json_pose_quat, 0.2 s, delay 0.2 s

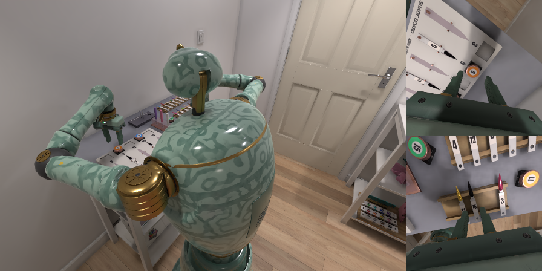R 378 -371 60, 0 1 -100, -1 -100 -1, 27. L 529 57 80, 0 0 -100, 94 34 0, 50. Base. Camera -169 420 625, 44 -68 -59, -82 -57 3
{"right": {"position": [0.378, -0.371, 0.060], "rotation": [0.004, -1.000, 0.003, 0.002], "gripper": 0.027}, "left": {"position": [0.529, 0.057, 0.080], "rotation": [0.000, 0.574, 0.819, 0.000], "gripper": 0.050}, "base": [0.000, 0.000, 0.000]}

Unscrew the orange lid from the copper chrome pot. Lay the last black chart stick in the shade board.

{"right": {"rotation": [0.004, -1.000, 0.003, 0.003]}, "left": {"position": [0.527, 0.055, 0.056], "gripper": 0.047}}
